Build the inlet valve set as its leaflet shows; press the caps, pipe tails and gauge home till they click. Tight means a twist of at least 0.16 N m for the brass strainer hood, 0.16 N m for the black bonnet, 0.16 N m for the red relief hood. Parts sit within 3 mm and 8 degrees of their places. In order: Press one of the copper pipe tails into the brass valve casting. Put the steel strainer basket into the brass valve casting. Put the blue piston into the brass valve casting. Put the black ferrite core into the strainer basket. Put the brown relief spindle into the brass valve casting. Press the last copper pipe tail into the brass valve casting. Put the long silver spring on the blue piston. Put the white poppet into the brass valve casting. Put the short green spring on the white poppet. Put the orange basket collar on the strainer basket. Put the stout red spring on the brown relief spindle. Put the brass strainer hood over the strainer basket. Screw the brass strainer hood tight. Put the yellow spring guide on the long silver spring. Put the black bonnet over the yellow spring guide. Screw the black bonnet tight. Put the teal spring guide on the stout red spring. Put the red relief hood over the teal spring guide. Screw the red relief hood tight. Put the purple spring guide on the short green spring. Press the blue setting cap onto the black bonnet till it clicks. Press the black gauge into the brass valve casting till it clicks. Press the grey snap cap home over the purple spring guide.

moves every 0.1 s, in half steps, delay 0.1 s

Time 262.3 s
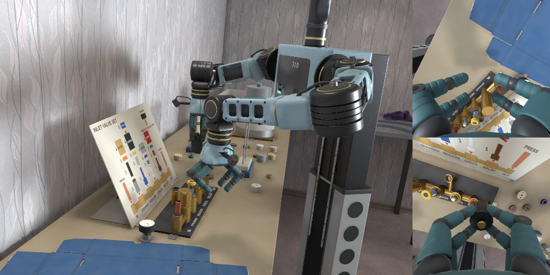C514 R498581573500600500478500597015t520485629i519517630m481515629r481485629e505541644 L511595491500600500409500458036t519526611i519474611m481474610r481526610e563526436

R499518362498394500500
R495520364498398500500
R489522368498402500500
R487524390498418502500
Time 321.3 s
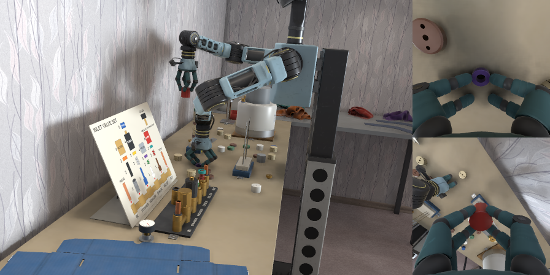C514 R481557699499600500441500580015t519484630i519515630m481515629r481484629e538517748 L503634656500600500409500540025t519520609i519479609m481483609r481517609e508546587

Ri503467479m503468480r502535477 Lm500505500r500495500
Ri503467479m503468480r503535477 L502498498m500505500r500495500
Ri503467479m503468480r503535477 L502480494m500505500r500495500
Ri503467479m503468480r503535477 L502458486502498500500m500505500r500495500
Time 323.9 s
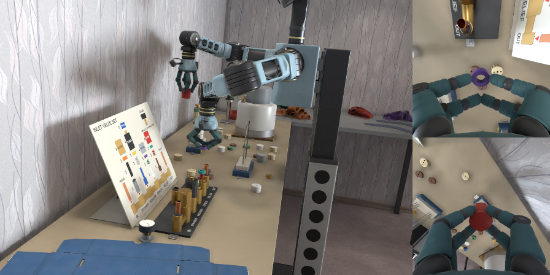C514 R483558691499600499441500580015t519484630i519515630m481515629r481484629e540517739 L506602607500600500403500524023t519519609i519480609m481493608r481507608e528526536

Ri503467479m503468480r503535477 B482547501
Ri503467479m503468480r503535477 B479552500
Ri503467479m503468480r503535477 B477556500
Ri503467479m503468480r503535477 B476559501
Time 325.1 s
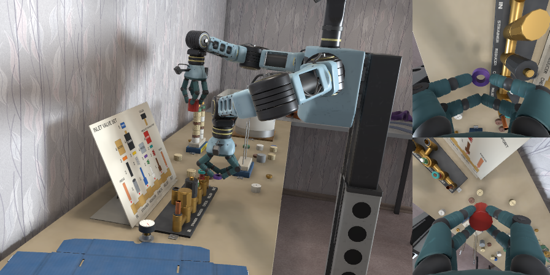C514 R493557616500600501440499580015t519484630i519515630m481515629r481484629e549517666 L516602533500600500403500523023t519519609i519480609m481493608r481507608e538526463

Ri503467479m503468480r503535477 B492523501
Ri503467479m503468480r503535477 B495513500
Ri503467479m503468480r503535477
Ri503467479m503468480r503535477
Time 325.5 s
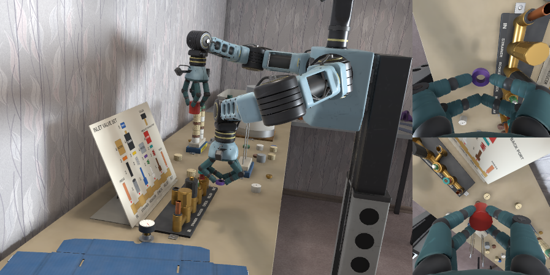C514 R493557609500600501440499580015t519484630i519515630m481515629r481484629e550517659 L517602526500600500403500523023t519519609i519480609m481493608r481507608e539526456

Ri503467479m503468480r503535477
Ri503467479m503468480r503535477
Ri503467479m503468480r503535477
Ri503467479m503468480r503535477
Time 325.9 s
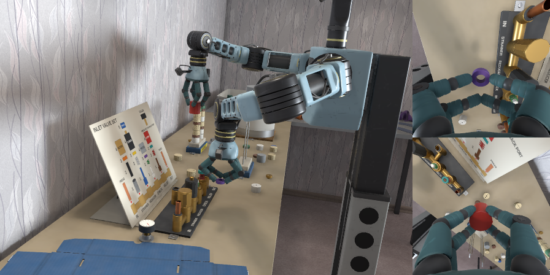C514 R493557610500600500440500580015t519484630i519515630m481515629r481484629e550517659 L517602527500600500403500523023t519519609i519480609m481493608r481507608e540526456

Ri503467479m503468480r503535477
Ri503467479m503468480r503535477
Ri503467479m503468480r503535477
Ri503467479m503468480r503535477
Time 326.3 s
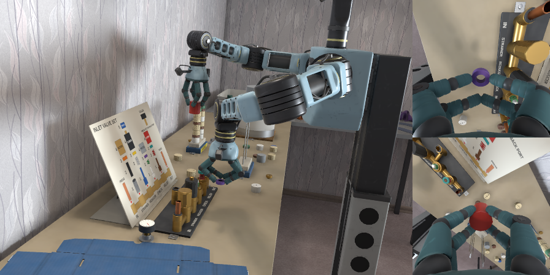C514 R493557610500600500440500580015t519484630i519515630m481515629r481484629e550517659 L517602526500600500403500523023t519519609i519480609m481493608r481507608e540526456

Ri503467479m503468480r503535477
Ri503467479m503468480r503535477
Ri503467479m503468480r503535477
Ri503467479m503468480r503535477
R506506494i503467479m503468480r503535477
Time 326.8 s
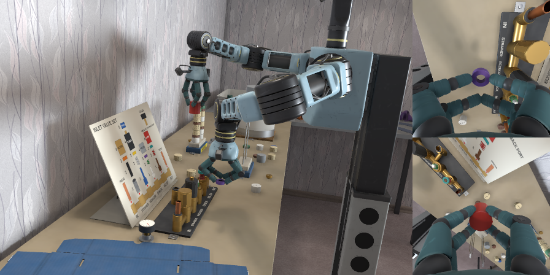C514 R493557610500600500440500580015t519484630i519515630m481515629r481484629e550517659 L517602526500600500403500523023t519519609i519480609m481493608r481507608e540526456

R510524474i503467479m503468480r503535477
R516546448i503467479m503468480r503535477
R524574418i503467479m503468480r503535477
R531594394i503467479m503468480r503535477
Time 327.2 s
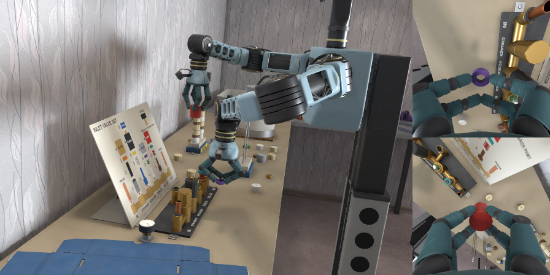C514 R495563603500600501440499580015t519484630i519515630m481515629r481484629e549520656 L517602526500600500403500523023t519519609i519480609m481493608r481507608e540526456

R535606380498500500500i503467479m503468480r503535477
R537612376i503467479m503468480r503535477
R537614380i503467479m503468480r503535477
R535606392i503467479m503468480r503535477
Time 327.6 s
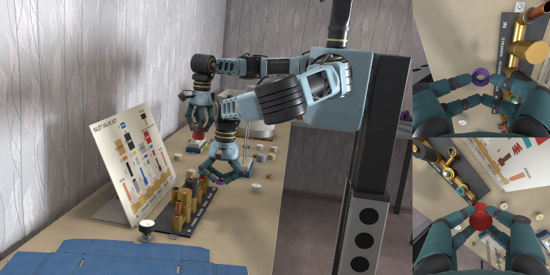C514 R500580584500600501440500580015t519484630i519515630m481515629r481484629e545528646 L517602526500600500403500523023t519519609i519480609m481493608r481507608e540526456

R528590416i503467479m503468480r503535477
R520572442i503467479m503468480r503535477
R512552468i503467479m503468480r503535477
R508534484i503467479m503468480r503535477
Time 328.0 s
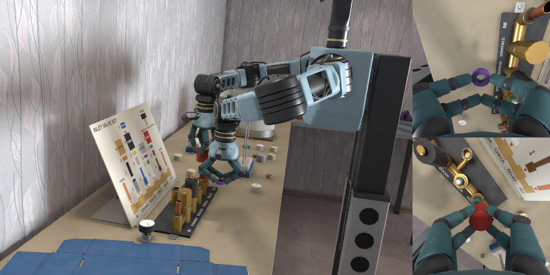C514 R503593573500600500440500580015t519484630i519515630m481515629r481484629e544534638 L517602526500600500403500523023t519519609i519480609m481493608r481507608e540526456

R504518496i503467479m503468480r503535477
Ri503467479m503468480r503535477
R502502500498500500500i503467479m503468480r503535477
Ri503467479m503468480r503535477
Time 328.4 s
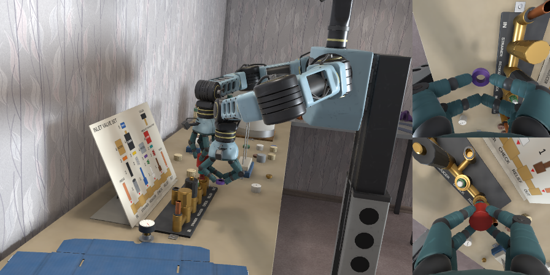C514 R503596572500600500440500580015t519484630i519515630m481515629r481484629e544535637 L517602526500600500403500523023t519519609i519480609m481493608r481507608e540526456

Ri503467479m503468480r503535477
Ri503467479m503468480r503535477
Ri503467479m503468480r503535477
R504500502i503467480m503468481r503535477
Ri503467480m503468481r503535477
Ri503467480m503468481r503535477
Ri503467479m503468480r503535477
R502498502i503467479m503468480r503535477
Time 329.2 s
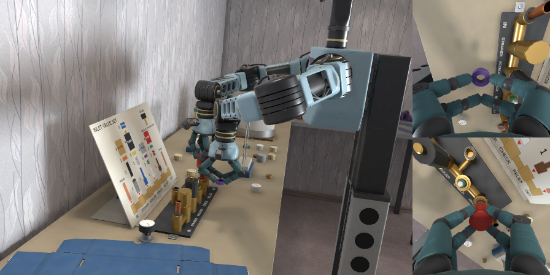C514 R503596572500600499440501580015t519484630i519515630m481515629r481484629e544535637 L517602526500600500403500523023t519519609i519480609m481493608r481507608e540526456

Rt498518493i503467480m503468481r503535477
Ri503467480m503468481r503535477
Ri503467480m503468481r503535477
R502502500i503468480m503469481r503535478
R502506498t498517493i503468481m503469482r503534478
R504508496500500502500i503469481m503470482r503533479
R504510496i503470482m503470483r503533480
R504512498t498516494i503470482m503471483r503533480
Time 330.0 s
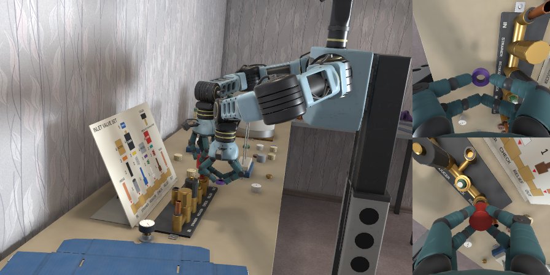C514 R503597572500600499440500580015t519484630i519515630m481515629r481484629e544535637 L517602526500600500403500523023t519519609i519480609m481493608r481507608e540526456

R502514500i503470482m503471483r503533480
R502514502i503470482m503471483r503532479
R502514502i503470483m504471484r503532480
R502514502i503471483m504471484r503532481
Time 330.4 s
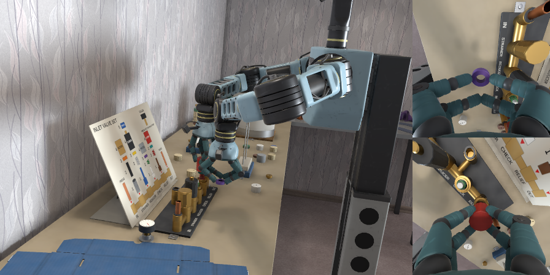C514 R503599571500600499440500580015t519484630i519515630m481515629r481483629e545536636 L517602526500600500403500523023t519519609i519480609m481493608r481507608e540526456

R502514502i503471483m504472484r503532481
R502514502i503471483m504472484r503532481
R504514502i503471483m504472484r503532481
R504514502i503471483m504472484r503532481
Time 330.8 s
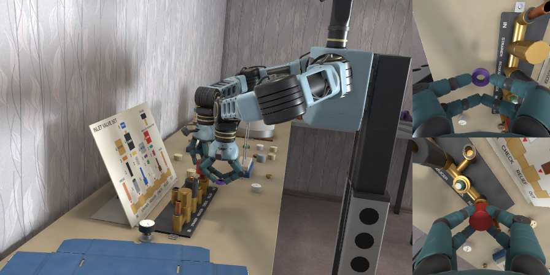C514 R503602571499600499440500580015t519484630i519515630m481515629r481483629e545537636 L517602526500600500403500523023t519519609i519480609m481493608r481507608e540526456

R504514502i503471483m504472484r503532481
R502514502i503471483m504472484r503532481
R502514502i503471483m504472484r503532481
R502512502i503471483m504472484r503532480
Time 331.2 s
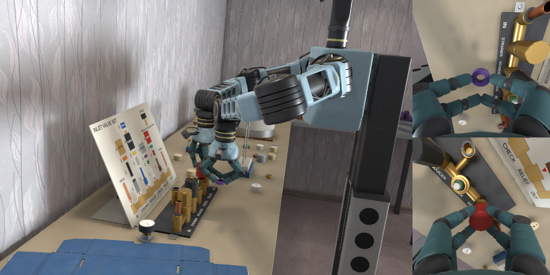C514 R503604571499600499440500580015t519484630i519515630m481515629r481483629e545538636 L517602526500600500403500523023t519519609i519480609m481493608r481507608e540526456

R502510502i503471483m504472484r503532480
R502508502i503471483m504472484r503532480
R502508502i503471483m503472484r503532481
R502506502i503471483m503472484r503532481
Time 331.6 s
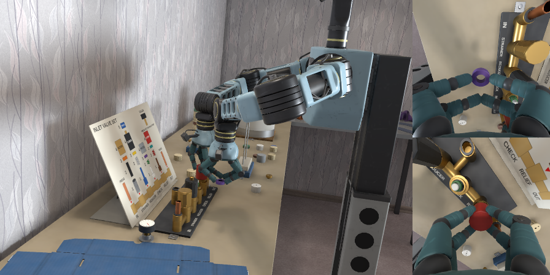C514 R503606572499600499440500580015t519484630i519515630m481515629r481483629e545539635 L517602526500600500403500523023t519519609i519480609m481493608r481507608e540526456

R504504500i503471483m503472484r503532480
Ri503471483m503472484r503532480
R502500502i503471483m503472484r503532480
Ri503471484m503472485r503531481
Ri503471484m503472485r503531481
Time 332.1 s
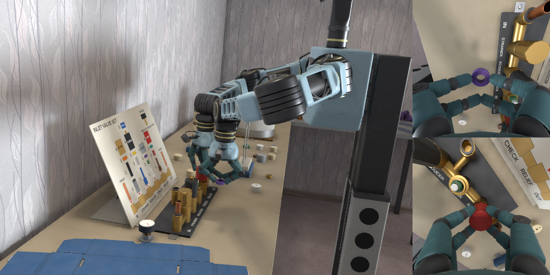C514 R503607571499600499440500580015t519484630i519515630m481515629r481483629e545539635 L517602526500600500403500523023t519519609i519480609m481493608r481507608e540526456

Ri503471484m503472485r503531481
Ri503471484m503472485r503531481
R502500502500516500500t498515494i503471484m503472485r503531481
R502500502500556500500i503472484m503472485r503531481
R502500502500598500500i503472484m503472485r503531481
R502500502502626500500t498516494i503471484m503472485r503532481
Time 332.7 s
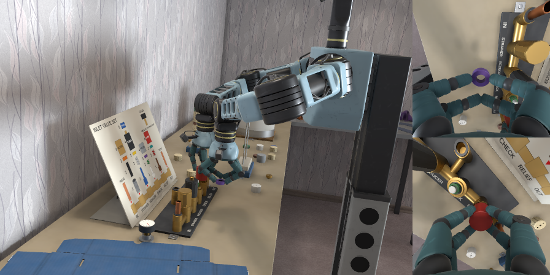C514 R503607571499600499460500592016t519483630i519515630m481515629r481483629e545540635 L517602526500600500403500523023t519519609i519480609m481493608r481507608e540526456

R502500502502640500500i503471483m503472484r503532480
R502500502500644500500i503471483m503472484r503532480
R502502502500646500500i503471484m503472484r503531481e508524494
R502500502500646500500i503471483m503472484r503531481
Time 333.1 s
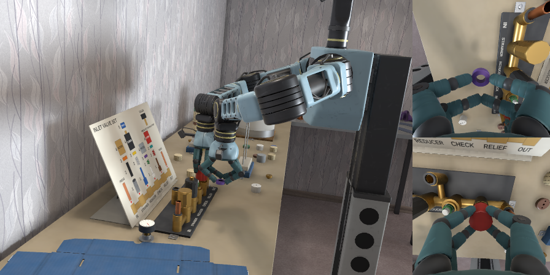C514 R503607571500600500534500594015t519484630i519515630m481515629r481483629e546542635 L517602526500600500403500523023t519519609i519480609m481493608r481507608e540526456

R502500502500646500500i503471484m503472485r503531481
R502500502500646500500i503471483m503472484r503531481
R500500502500646500500i503471484m503472484r503531481
R500500502500646500500i503472483m503472484r503531481
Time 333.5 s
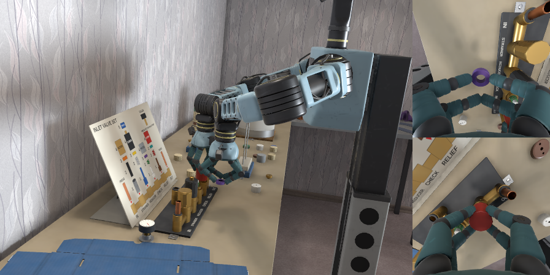C514 R503607571500600500590500543015t519484630i519515630m481516630r481484629e548546634 L517602526500600500403500523023t519519609i519480609m481493608r481507608e540526456

R500500502500646500500i503471483m503472484r503531481
R500500502498646500500i503471484m503472485r503531482e514528490
R500500504498646500500i503471484m503472485r503531482
R500500504500646500500i503471484m503472485r503531482
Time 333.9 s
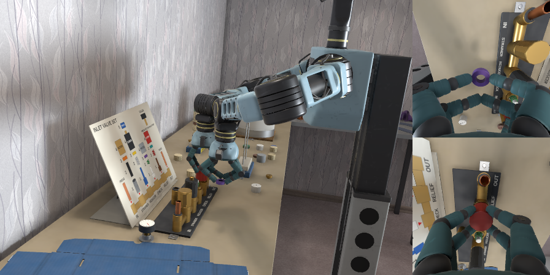C514 R503607571500600500594500466015t519484630i519516630m481516630r481484629e549550633 L517602526500600500403500523023t519519609i519480609m481493608r481507608e539526456

R502500504500646500500t499515494i503471484m503472485r503530482
R502502504500646502500i503472484m503472485r503530482
R500500504500646502500i503472484m503472485r503530482
R502500504500646502500i503472484m503472485r503530482
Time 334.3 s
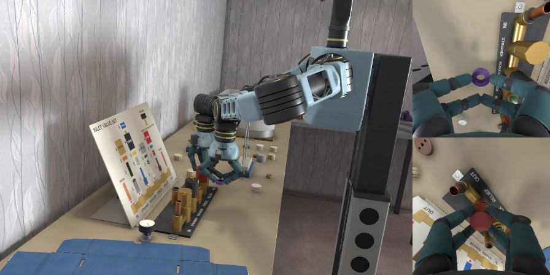C514 R503607571500600500543500410015t519484630i519516630m481516630r481484629e552554631 L517602526500600500403500523023t519519609i519480609m481493608r481507608e539526457

R502500504500628500500i503472484m503472485r503530482
R502500504500588500500i503472484m503472485r503530482
R502500504500548500500i503472484m503472485r503530482
Ri503472484m503472485r503530482
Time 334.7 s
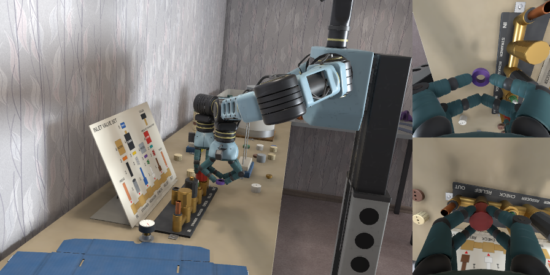C514 R503607571500600500489500401015t519484630i519516630m481516630r481484629e553556629 L517602526500600500403500523023t519519609i519480609m481493608r481507608e539526457

Ri503472484m503472485r503530482
Ri503472484m503472485r503530482
Ri503472484m503472485r503530482
R502498502i503472484m503472485r503530482
Ri503472484m503472485r503530482
